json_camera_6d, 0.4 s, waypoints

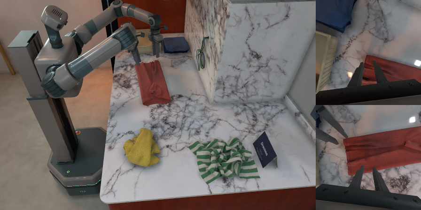R -138 -305 1674, 22 72 65, -15 69 -71, 34. L -14 -376 1757, 3 76 65, 55 53 -64, 34. Base. Camera 959, -1 -75 -66
{"right": {"position": [-0.138, -0.305, 1.674], "rotation": [0.964, -0.059, -0.260, -0.149, 0.689, -0.710], "gripper": 0.034}, "left": {"position": [-0.014, -0.376, 1.757], "rotation": [0.833, -0.377, 0.405, 0.552, 0.531, -0.642], "gripper": 0.034}, "base": [0.000, 0.000, 0.000]}

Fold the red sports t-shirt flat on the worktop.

{"right": {"position": [-0.159, -0.337, 1.746], "rotation": [0.952, -0.301, -0.055, 0.165, 0.655, -0.737], "gripper": 0.034}, "left": {"position": [-0.013, -0.353, 1.761], "rotation": [0.986, -0.113, 0.119, 0.164, 0.649, -0.743], "gripper": 0.034}, "base": [0.000, 0.000, 0.000]}
